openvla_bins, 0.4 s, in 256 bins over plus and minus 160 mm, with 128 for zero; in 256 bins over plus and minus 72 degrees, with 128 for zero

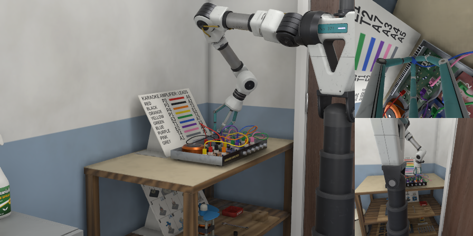R 189 65 2503, -44 80 41, 71 59 -38, 12, tips 0 -12 197, 12 5 199, -11 4 198. Base. Camera 1345, 0 -99 -15

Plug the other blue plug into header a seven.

128 128 129 128 128 128 0 128 128 128 128 128 128 128 128 128 128 128 128
